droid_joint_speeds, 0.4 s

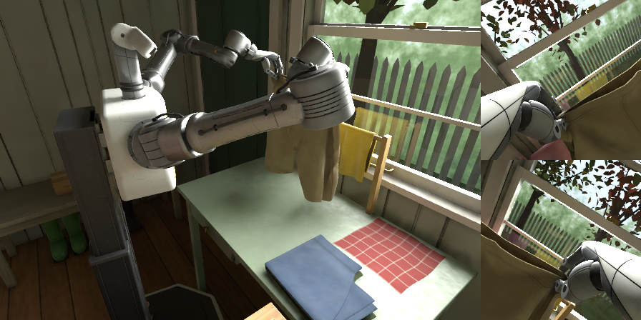R joints 103 67 -84 116 58 -51 75, 706 -105 1328, 31 20 -93, 90 26 35, 0, tips 19 53 131, 28 63 137, 6 59 135, -11 52 131. L joints 107 79 -89 128 56 -63 89, 654 201 1327, 33 -10 -94, -94 -2 -33, 0, tips 20 -55 129, 22 -67 137, 5 -60 134, -11 -57 132. Torso joints 796. Base. Camera 13 -903 1598, 34 82 -46, 92 -40 -2

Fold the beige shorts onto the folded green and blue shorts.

[-0.05, -0.23, -0.10, -0.21, -0.16, 0.06, 0.07, 1.00, 0.000, 0.000, 0.000, 0.000, 0.000, 0.000, 0.000, 0.000, 0.000, 0.000, 0.000, 0.000, -0.18, 0.03, -0.07, -0.15, -0.16, 0.21, -0.13, 1.00, 0.000, 0.000, 0.000, 0.000, 0.000, 0.000, 0.000, 0.000, 0.000, 0.000, 0.000, 0.000, 0.002, 0.000, 0.000, 0.000]
